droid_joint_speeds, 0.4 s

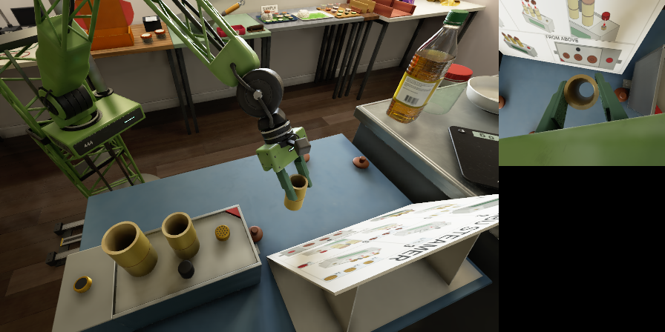R joints -3 41 87 -28 22 42, 1068 13 1080, 55 -14 -83, -26 -97 0, 44. Torso joints 652. Base. Camera 1141 -322 1508, -37 58 -72, 85 53 -1

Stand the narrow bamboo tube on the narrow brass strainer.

[0.18, -0.17, 0.24, -0.27, 0.01, 0.41, 0.67, 0.000, 0.000, 0.000, 0.000]
